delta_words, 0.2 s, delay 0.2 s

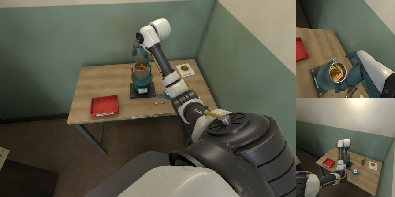R -37 474 606, 0 100 0, -66 0 75, 96, tips 15 -12 123, 24 106 124, 6 104 125, -10 41 66, -22 39 60. Base. Head -36 54. Camera 732, 0 81 59, 100 0 0

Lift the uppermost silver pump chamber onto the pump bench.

R down 18 near 1t500500500i499499500m500502500r500500500l501501500 B500500500
